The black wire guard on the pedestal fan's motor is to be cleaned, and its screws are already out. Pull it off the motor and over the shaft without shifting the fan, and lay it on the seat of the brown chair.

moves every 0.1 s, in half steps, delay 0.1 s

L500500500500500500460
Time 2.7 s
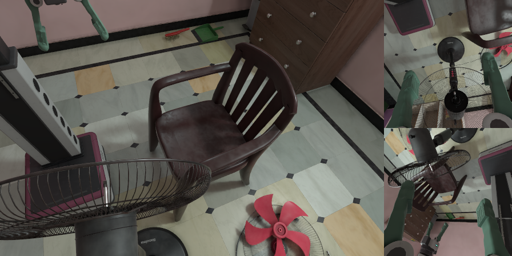C555 R409542256534591524410524536100e346519272 L445572350500600500592500539100e466493400

L500500500500494502460
L498502498501486506460
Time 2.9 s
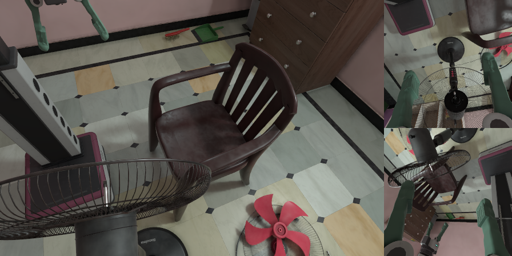C555 R409542256534591524410524536100e346518272 L445572350499600500591501541100e466492399

L499502496502478513500
L499504494503472517500
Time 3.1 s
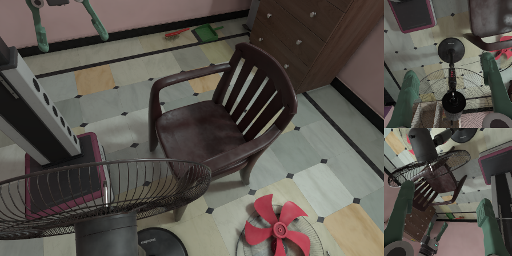C555 R409542256534591524410524536100e346518272 L445572349495600500588504548093e466493400

L499504494503468519460
L497504491503464521460
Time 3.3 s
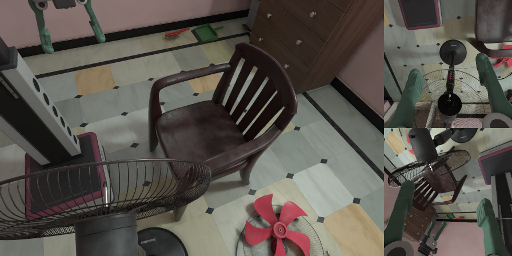C555 R409542256534591524410524536100e346518272 L445573349485599500578511561072e466495401

L498502489504462523461
L496502489504462525500
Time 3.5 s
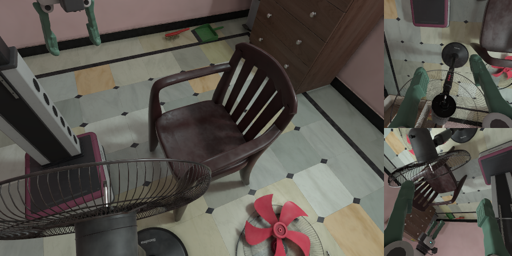C555 R409542256534591524410524536100e346518272 L444573347476597499567517572054e466499403

L496502489502464525500
L496500487502464525500
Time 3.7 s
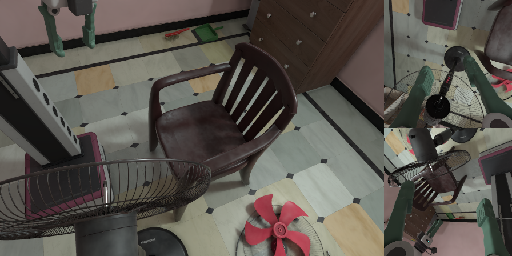C555 R409542256534591524410524536100e346518272 L444573346467594495554523581038e466502404

L498498487502464525500
L498498487502464525500
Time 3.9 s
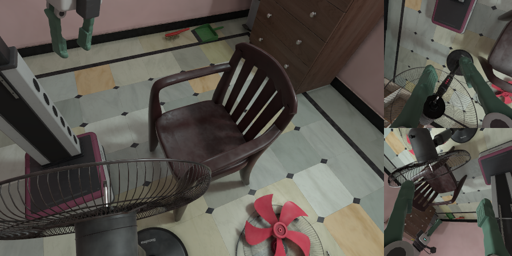C555 R409542256534591524410524536100e346518272 L444573345461592492544526586038e465504406

L500498488502464525500
L500498488502466527500
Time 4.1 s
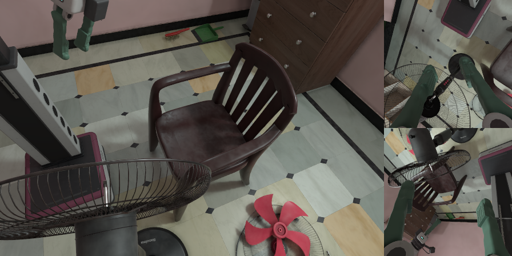C555 R409542256534591524410524536100e346518272 L444573343452586485525529592038e465506407

L502498488502466527500
L502498488502466527500
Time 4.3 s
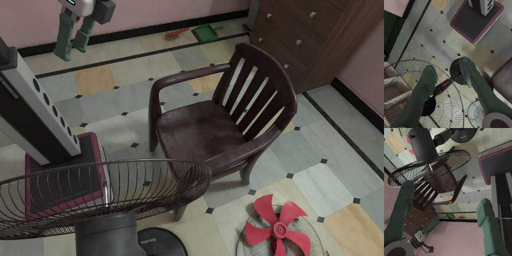C555 R409542256534591524410524536100e346518272 L444572342447582481513531594038e464510409

L504496489502466527500
L506496489502464527500
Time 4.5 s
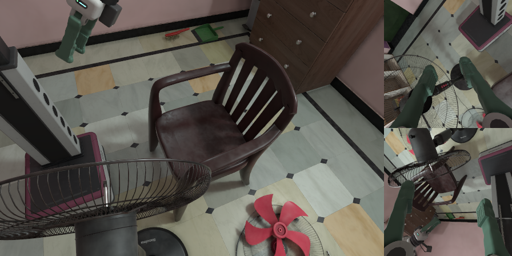C555 R409542256534591524410524536100e346518272 L445572341441577474497531595038e463513411

L506496489500464526500
L508496489500466526500
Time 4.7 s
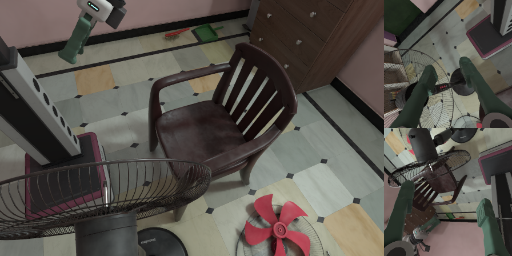C555 R409542256534591524410524536100e346518272 L445572340438570465481530594038e462514413

L510496490499466528500
L512498492499466528500
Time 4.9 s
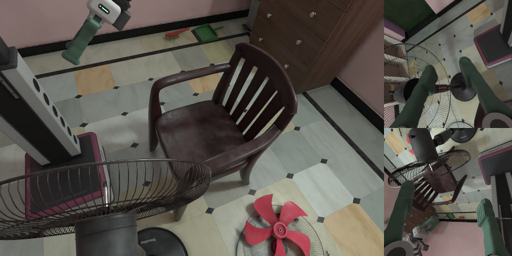C555 R409542256534591524410524536100e346518272 L447571338436562454462526589038e460517415

L511498494499466528500
L511496494499466528500
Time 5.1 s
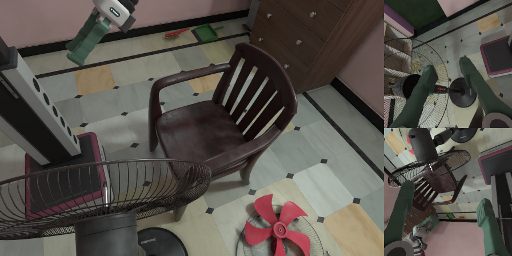C555 R409542256534591524410524536100e346518272 L448571338436554446448521583038e458520417

L513498494500466526500
L513498496500466526500
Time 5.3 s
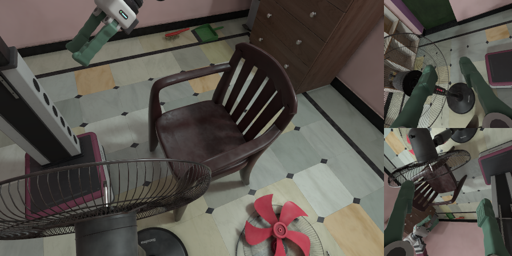C555 R409542256534591524410524536100e346518272 L450571337437549440439517577038e456522419

L513498496500466526500
L513498498499466528500
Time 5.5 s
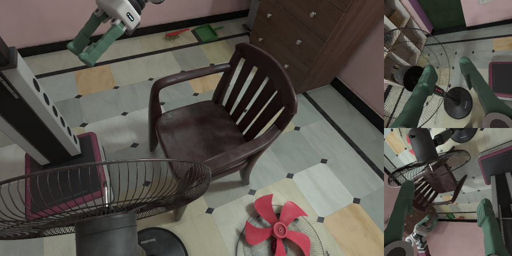C555 R409542256534591524410524536100e346518272 L451570337441543431428510568038e454524422

L513498498499464528500
L513496496500464526500
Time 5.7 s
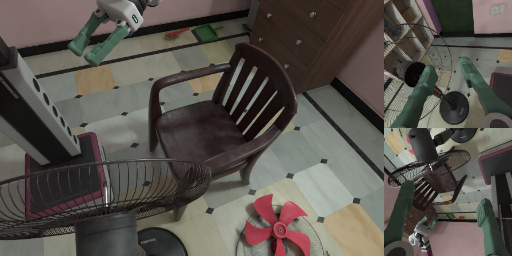C555 R409542256534591524410524536100e346518272 L453570337449535422416500555038e451525425

L511496496500466526500
L509496495499466528500
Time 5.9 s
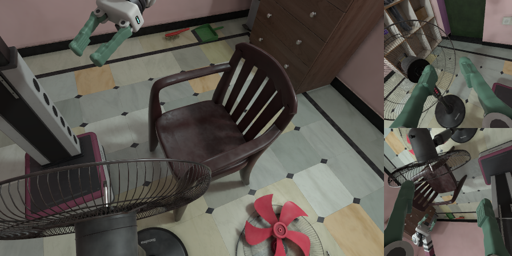C555 R409542256534591524410524536100e346518272 L454570336454531417412493546038e448526427

L508496491499466528500
L508496489501466529500
